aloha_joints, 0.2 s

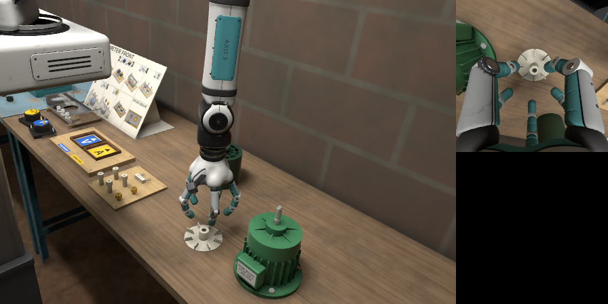R joints 36 60 122 0 -2 -94, 346 -204 882, 0 0 -100, 53 85 0, 77, tips 0 -47 147, 44 -14 146, 27 37 147, -27 37 147, -44 -14 146. Torso joints 932. Base. Camera -165 -714 1437, 65 59 -48, 70 -71 9
[0.621, 1.055, 2.121, 0.001, -0.030, -1.640, 0.48, 0.000, -0.047, 0.147, 0.044, -0.014, 0.146, 0.027, 0.037, 0.147, -0.027, 0.037, 0.147, -0.044, -0.014, 0.146, 0.932, 0.000, 0.000, 0.000]

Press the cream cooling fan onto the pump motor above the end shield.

[0.612, 1.107, 2.101, 0.031, -0.065, -1.660, 0.48, 0.000, -0.046, 0.147, 0.043, -0.014, 0.146, 0.027, 0.037, 0.147, -0.027, 0.038, 0.146, -0.044, -0.014, 0.146, 0.932, 0.000, 0.000, 0.000]
